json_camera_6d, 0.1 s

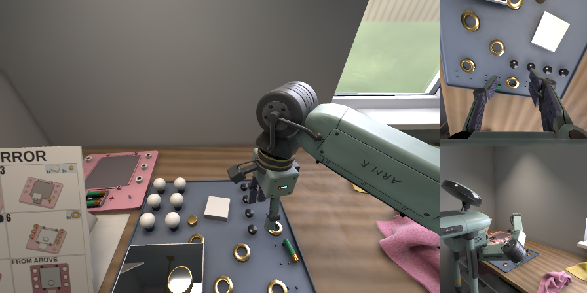R 98 144 404, 0 82 58, -20 -56 80, 60. Base. Camera 444, 0 -82 -57
{"arm": {"position": [0.098, 0.144, 0.404], "rotation": [-0.979, 0.115, -0.167, -0.203, -0.565, 0.800], "gripper": 0.060}, "base": [0.000, 0.000, 0.000]}

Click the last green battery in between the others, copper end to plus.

{"arm": {"position": [0.145, 0.174, 0.381], "rotation": [-0.978, 0.118, -0.171, -0.208, -0.556, 0.804], "gripper": 0.060}, "base": [0.000, 0.000, 0.000]}
